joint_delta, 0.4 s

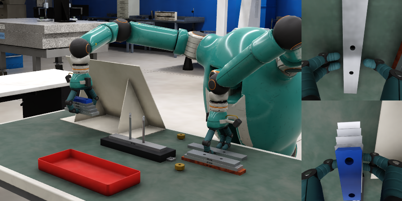R joints 109 63 -94 73 -73 80 21, 589 -284 91, -1 0 -100, -98 -18 1, 29, tips 0 -25 130, 12 22 131, -12 21 130. L joints 120 61 -117 133 -96 54 104, 337 149 0, 0 -1 -100, 98 18 0, 47, tips 0 33 130, 12 -32 130, -12 -31 130. Torso joints 447. Base. Camera 1454 1155 499, -62 -75 -21, -77 64 1

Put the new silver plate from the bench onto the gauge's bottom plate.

R503502501502501504502485t500523486i500480489m500480488 L498500498502495499503487t500492500i500507500m500507500 B500500500
